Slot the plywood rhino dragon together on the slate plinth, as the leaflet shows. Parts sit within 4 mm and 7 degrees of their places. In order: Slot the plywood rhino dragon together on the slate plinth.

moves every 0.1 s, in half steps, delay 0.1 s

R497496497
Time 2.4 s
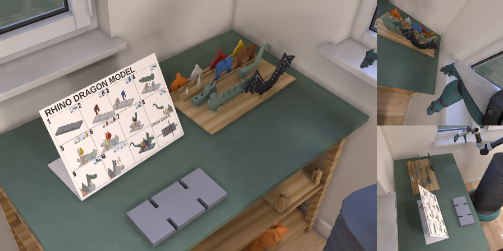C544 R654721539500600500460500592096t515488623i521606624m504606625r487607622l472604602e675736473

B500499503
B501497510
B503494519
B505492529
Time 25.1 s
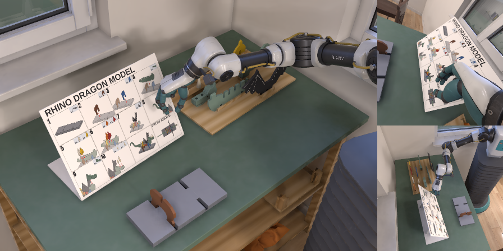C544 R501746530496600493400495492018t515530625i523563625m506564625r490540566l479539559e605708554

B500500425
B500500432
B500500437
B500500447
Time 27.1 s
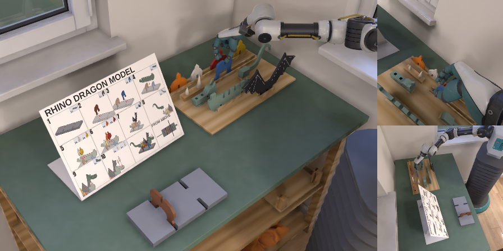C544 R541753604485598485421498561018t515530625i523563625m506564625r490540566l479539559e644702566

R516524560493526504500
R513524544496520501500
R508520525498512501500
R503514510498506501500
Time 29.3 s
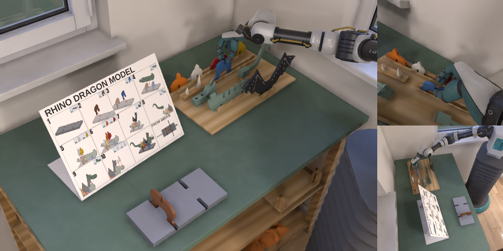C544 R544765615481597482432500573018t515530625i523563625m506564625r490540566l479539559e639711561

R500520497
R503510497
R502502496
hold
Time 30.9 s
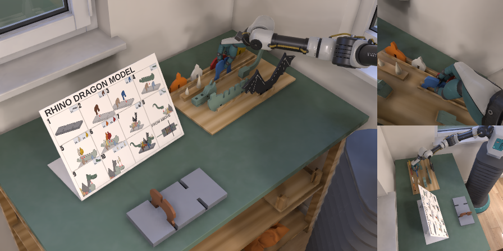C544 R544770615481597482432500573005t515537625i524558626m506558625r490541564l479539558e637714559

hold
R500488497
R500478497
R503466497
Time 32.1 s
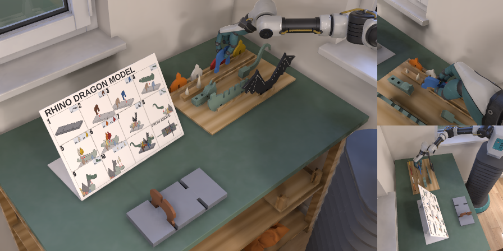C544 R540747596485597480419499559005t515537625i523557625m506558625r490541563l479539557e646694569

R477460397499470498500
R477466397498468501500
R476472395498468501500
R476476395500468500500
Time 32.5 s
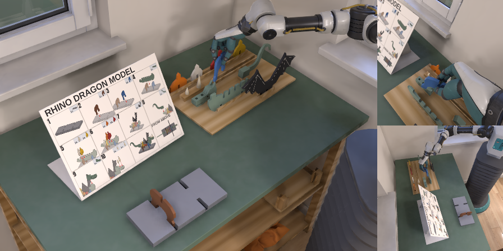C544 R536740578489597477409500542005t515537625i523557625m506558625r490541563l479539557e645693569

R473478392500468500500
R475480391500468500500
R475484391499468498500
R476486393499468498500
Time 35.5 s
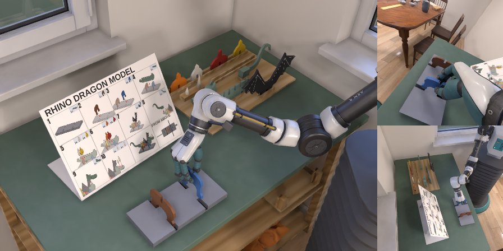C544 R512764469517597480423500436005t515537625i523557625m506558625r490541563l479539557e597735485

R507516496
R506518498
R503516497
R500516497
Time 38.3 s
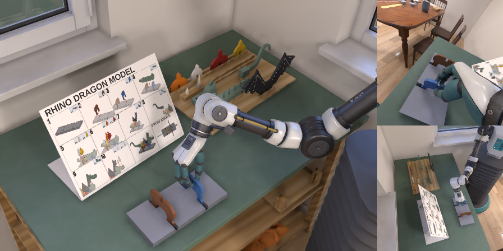C544 R513764469515597479423499437015t515532625i524562625m506562625r491540566l479539559e599736485

R517436540506516501500
R525446565509526498500
R532454583512534498500t500498500i500502500m500502500
R534464589512536498500
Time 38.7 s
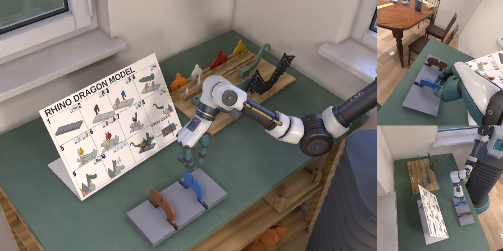C544 R515754477513597481416501446015t515532625i524562625m507562625r491540566l479539559e600737488

R534472589510534500500i500501500m500501500
R534478589512534498500
R533480587512536498500
R532482585512536498500
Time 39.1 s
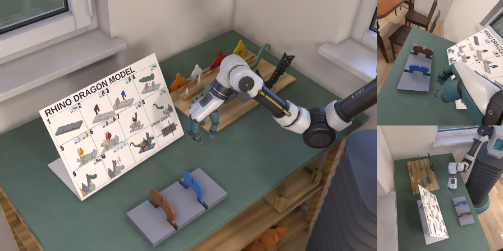C544 R522748496509599486405505469018t515530625i524563625m507563625r491540566l479539559e606741500

R534486589512536498500
R533488587512534498500
R533492587512534498500
R533494590512536498500
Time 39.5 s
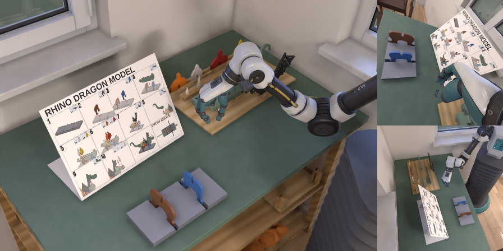C544 R528746515507599492400507495018t515530625i524563625m507563625r491540566l479539559e613741513

R533496587512536498500
R533496587513536500500
R533500587514536499500
R531504588512536498500
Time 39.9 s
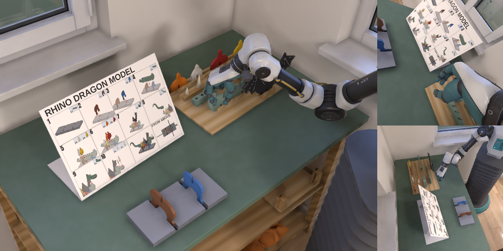C544 R535745534507600498403507521018t515530625i524563625m507563625r491540566l479539559e622739528

R531508588512536498500
R533510590512536498500
R533514590512536498500
R531522588513536500500
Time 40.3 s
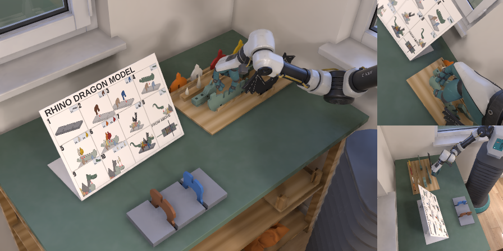C544 R541747554508600504412505546018t515530625i524563625m507563625r491540566l479539559e631734540

R530530584513534500500
R528540575512530498500
R522546562509526498500
R516546541507518499500
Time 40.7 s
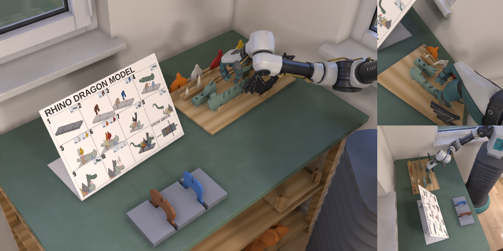C544 R548755573511599510427501568018t515530625i524563625m507563625r491540566l479539559e638729547

R509540524504510499500
R505530509503504500500
R501522502
R502512499
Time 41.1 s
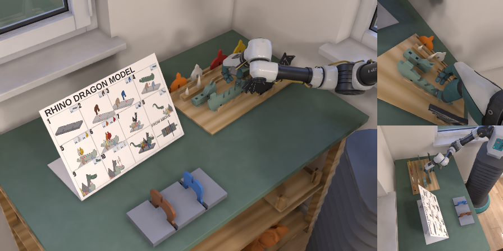C544 R549763579512599512432500573018t515530625i524563625m507563625r491540566l479539559e639731545

hold
hold
R500496497500502500500
hold
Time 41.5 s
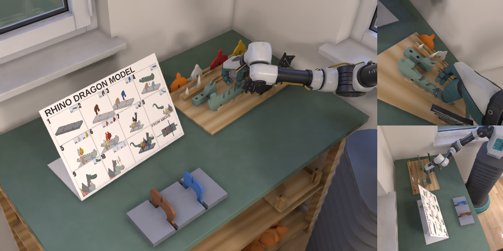C544 R549765579512599512432499573018t515530625i524563625m507563625r491540566l479539559e640732545

R499496498
hold
R499500498
R495506497502498499500
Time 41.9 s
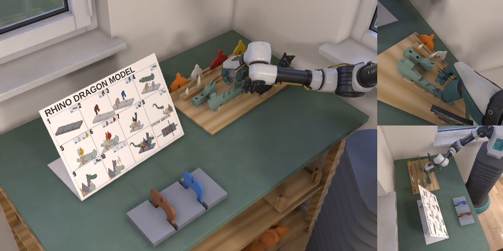C544 R549765579512599512432500574018t515530625i524563625m507563625r491540566l479539559e639732544

R493516495
R497530497
R502536499
R502536499
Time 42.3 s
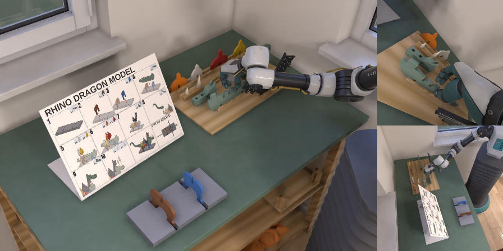C544 R548770579513598512432500573018t515530625i524563625m507563625r491540566l479539559e638735541

R502526499
R500516497
R502506499
hold
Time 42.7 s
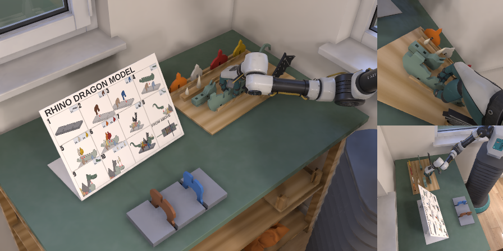C544 R548775579513598512432500573018t515530625i524563625m507563625r491540566l479539559e638737539

hold
Rt500507500i500495500m500495500
hold
Rt500507500i500494500m500495500
Rt500506500i500494500m500495500
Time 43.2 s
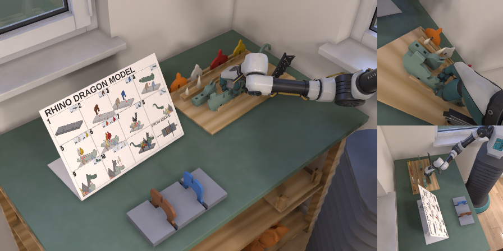C544 R548775579513598512432499573010t515535625i524560626m507560625r491540566l479539559e638737539

Rt500503500i500494500m500495500
Rt501505498i500498499m500498499
Rt501506498i499498499r499500499l500500499
Rr499500498l500500498
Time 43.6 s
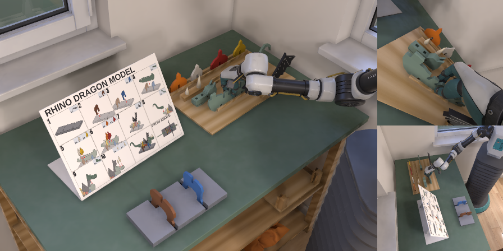C544 R548775579513598512432499573005t515536626i524556626m507556626r491540566l479539559e638737539

hold
Rr500501498
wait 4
R499498498
hold
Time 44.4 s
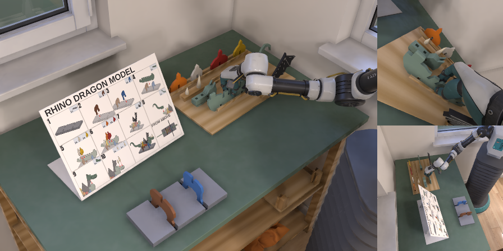C544 R548775579513598512432499573005t515537625i524557626m507557625r490541563l479539557e638737539

hold
hold
R500490497
R500480497
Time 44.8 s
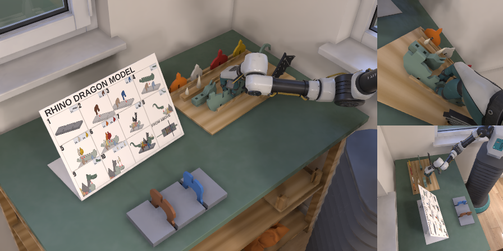C544 R548775579513598512432500573005t515537625i524557626m507557625r490541563l479539557e638737539

R500466500
R500456500
R502440499499496498500
R500430497498490494500
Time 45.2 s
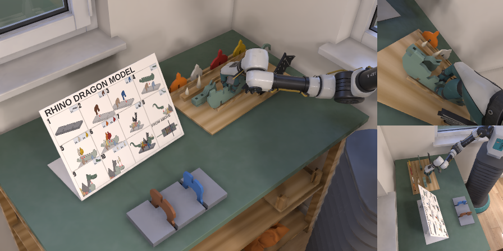C544 R548769579513598512432500573005t515537625i524557626m507557625r490541563l479539557e638734542

R499428498495478491500
R499434498493470488500
R499444498491466486500
R497456497491464486500
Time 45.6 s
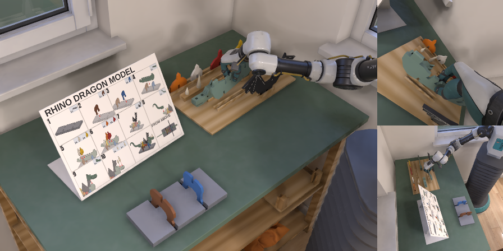C544 R548757579517598511423506563005t515537625i524557626m507557625r490541563l479539557e638727550

R499464496491464489500
R498468494492464491500
R499472493492462491500
R499476493494462492500
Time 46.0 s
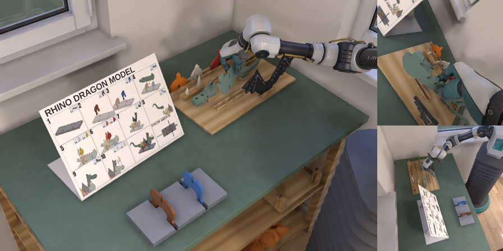C544 R548749578522597511410516540005t515537625i524557626m507557625r490541563l479539557e638717557

R498478491493464495500
R500478490493462495500
R500480490493462495500
R501482489495462497500
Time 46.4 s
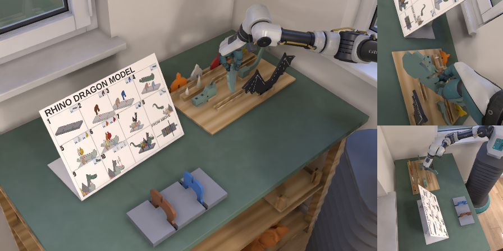C544 R548745577524596513403522513005t515537625i524557626m507557625r490541563l479539557e638710562

R500484487494462499500
R500484484494462499500
R500484484494462499500
R500486484496462501500
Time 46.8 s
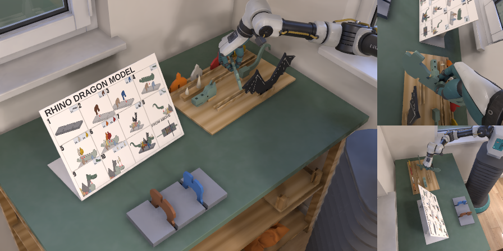C544 R548743575522596516404524486005t515537625i524557626m507557625r490541563l479539557e638704565

R502486483494462502500
R502486480494462505500
R502486480494462505500
R502488480494462505500
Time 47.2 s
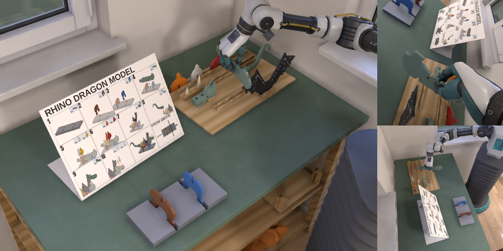C544 R547740572516597517411521459005t515537625i524557626m507557625r490541563l479539557e639700566

R502488477495462507500
R502488477495462507500
R504490476495462509500
R504490473493462511500
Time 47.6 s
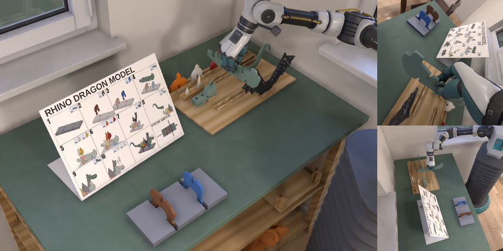C544 R547739567505599516428515433005t515537625i524557626m507557625r490541563l479539557e639697568

R506490472495464509500
R504488473493464511500
R504490473495468512500
R505490475495470512500
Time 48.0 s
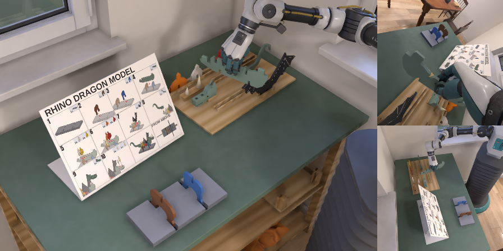C544 R547737562493599512447507415005t515537625i524557626m507557625r490541563l479539557e640694569

R505490478495476509500
R503490482496480508500
R503490487498488504500
R502492490498492504500
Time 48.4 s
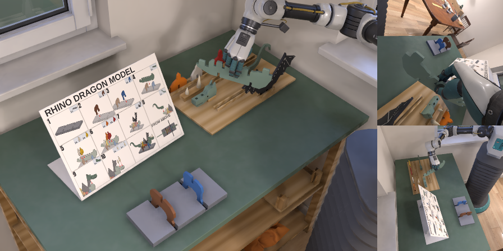C544 R548736558485599507461501408005t515537625i524557626m507557625r490541563l479539557e640692569

R501494494498496501500
hold
hold
hold
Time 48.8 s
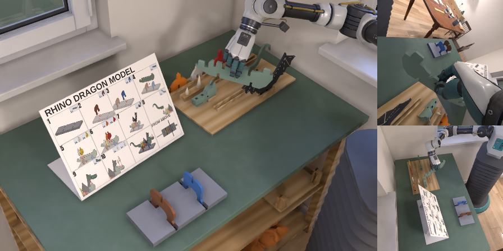C544 R548735557484599506464500407005t515537625i524557626m507557625r490541563l479539557e640692569

B500500503
B500500511
B500500523
R500496497 B500500536
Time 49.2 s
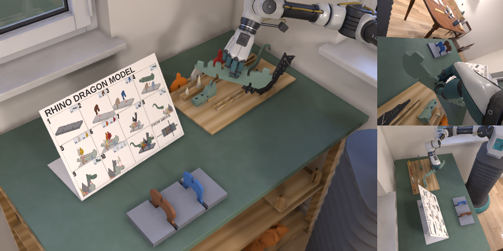C544 R546735556484599506465500406005t515537625i524557626m507557625r490541563l479539557e638692569

B500500546
B500500556
B500500564
B500500570
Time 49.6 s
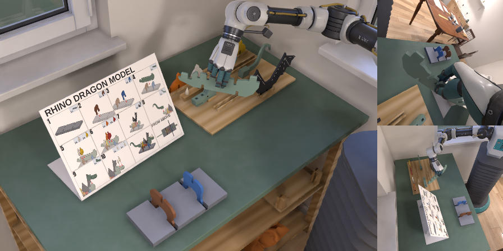C544 R530735538483599503480500402005t515537625i524557626m507557625r490541563l479539557e616692564

B500500574
B500500576
B500500577
B500500575
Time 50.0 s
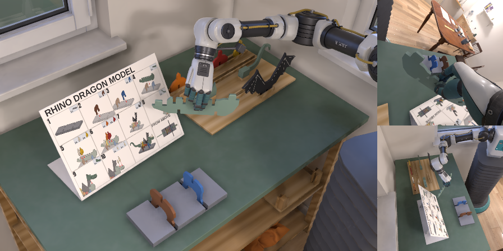C544 R514735512483599500500500400005t515537625i524557626m507557625r490541563l479539557e596692556

B500500571
B500500566
B500500556
B500500548
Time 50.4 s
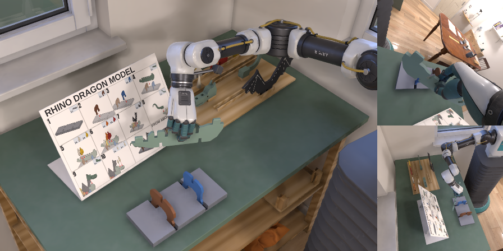C544 R503735481484599497521500402005t515537625i524557626m507557625r490541563l479539557e573692541

B500500537
B500500525
B500500513
hold
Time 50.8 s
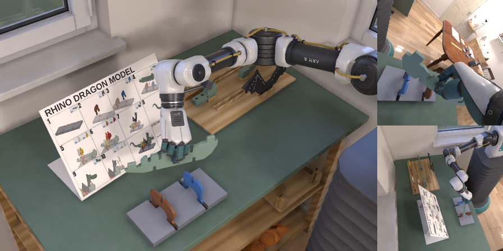C544 R499735463484599495532500405005t515537625i524557626m507557625r490541563l479539557e562692531

hold
hold
hold
hold
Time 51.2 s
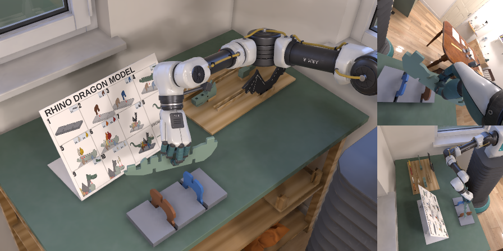C544 R499735462484599494533500406005t515537625i524557626m507557625r490541563l479539557e562692531

R503500497500498500500
R503506497500494500500
R505510496499488498500
R507516496499482498500
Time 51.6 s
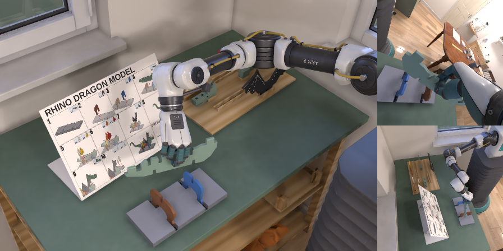C544 R500737462484599494536500407005t515537625i524557626m507557625r490541563l479539557e562694530

R509522495499476496500
R511526494499472496500
R511528494499472496500
R511530494497474497500
